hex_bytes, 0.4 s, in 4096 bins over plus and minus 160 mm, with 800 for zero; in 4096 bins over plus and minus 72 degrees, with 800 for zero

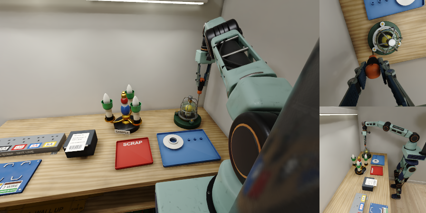R 255 328 842, 1 100 2, -98 1 -19, 31. Base. Camera 580, 1 51 86, 100 -2 0

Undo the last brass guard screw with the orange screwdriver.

82384D8677FB804818FFF800800800
